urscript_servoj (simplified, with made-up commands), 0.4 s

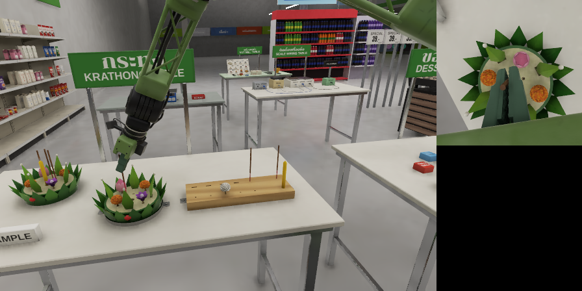R joints -12 56 90 53 12 -72, 1031 242 130, 39 26 -88, 55 -84 0, 3. Torso joints 816. Base. Camera 327 597 490, 60 -71 -36, -77 -63 -3
servoj([-0.2032, 0.9822, 1.5685, 0.9240, 0.2154, -1.2510])
rq_move(247)
set_torso([0.816])
set_base([0.000, 0.000, 0.0000])

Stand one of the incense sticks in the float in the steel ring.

servoj([-0.2043, 0.9914, 1.5638, 0.9019, 0.2129, -1.2316])
rq_move(255)
